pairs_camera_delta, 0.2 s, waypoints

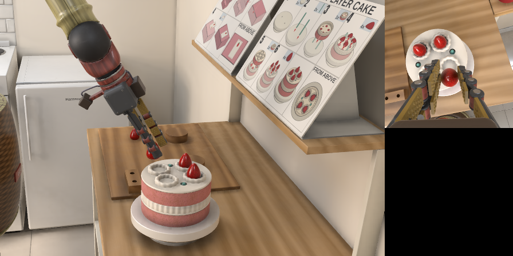R -85 39 1133, 43 77 47, 6 50 -87, 30. Base. Camera 1611, 4 -92 -38

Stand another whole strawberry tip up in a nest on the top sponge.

position x=+6 y=+9 z=+6 grip=-3
